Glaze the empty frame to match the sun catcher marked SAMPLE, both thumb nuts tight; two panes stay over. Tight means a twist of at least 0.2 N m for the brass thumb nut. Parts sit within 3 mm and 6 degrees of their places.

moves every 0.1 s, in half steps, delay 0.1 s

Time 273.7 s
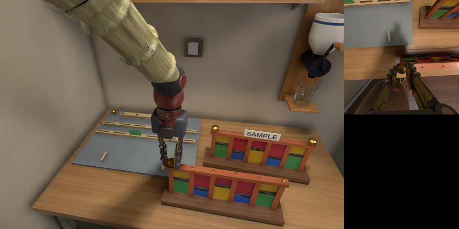C535 R497623364500600500596500473024e457485295

hold
hold
hold
R499496496500492500500
R499496496500454500500
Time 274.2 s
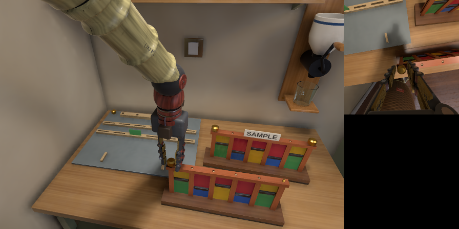C535 R497623364500600500595500469036e457485295

R499498498500412500500
R499498498501392502500
R500498497501388502500
R502496496500388500500
R500496497500388500500
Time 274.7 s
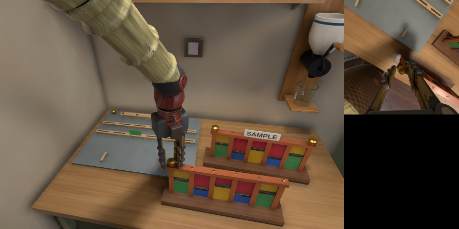C535 R497623364500600501587500550036e457485295

R499496498501388502500
R500498497501388502500
R502498496500388500500
R500496497500388500500
R499496498501388502500
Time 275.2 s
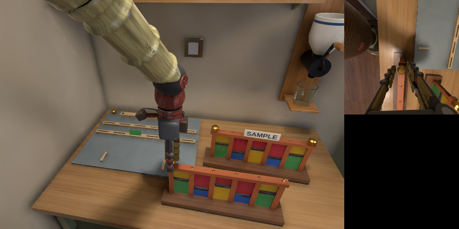C535 R497623364499600500502500600036e457486295

R500496497501390502500
R500498497502390499500
R500498497502388499500
R499496496500388500500
R500496497500388500500
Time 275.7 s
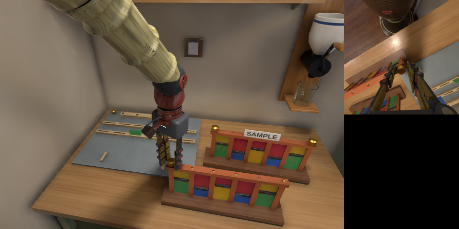C535 R497623364500600500415500553036e457486295

R500498497501388502500
R500498497501388502500
R500496497500388500500
R500496497500388500500
R500496497500388500500
